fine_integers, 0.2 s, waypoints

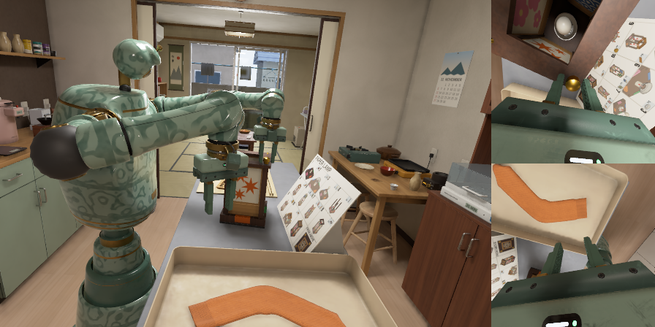R 419 -418 1120, 0 0 -100, -86 -51 0, 40. L 568 -8 1117, -1 -1 -100, 99 12 -1, 33. Base. Camera 444 -992 1405, 5 95 -30, 100 -2 7
41935,-41823,111988,-27318,15504,35,4028,56780,-764,111698,-20840,-23479,225,3344,0,0,0

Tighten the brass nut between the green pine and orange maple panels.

41926,-41786,112064,-27383,15533,-33,4028,56814,-739,111697,-14654,-27743,224,1424,-6,24,5
